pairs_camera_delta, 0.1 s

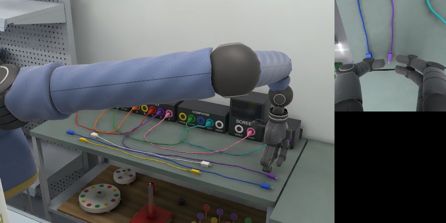R 356 187 1427, 1 90 43, 57 -36 74, 23, tips 0 -24 158, 15 22 160, -15 22 160. Base. Camera 824, -2 -91 -42

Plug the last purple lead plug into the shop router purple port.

position x=+4 y=+7 z=+0 rotation rx=+0.1 ry=+1.2 rz=-0.1 thumb thumb_x=+0 thumb_y=+0 thumb_z=+0 index index_x=+0 index_y=+0 index_z=+1 middle middle_x=+0 middle_y=+0 middle_z=+0 | base forward=+0 left=+0 turn_left=+0.0
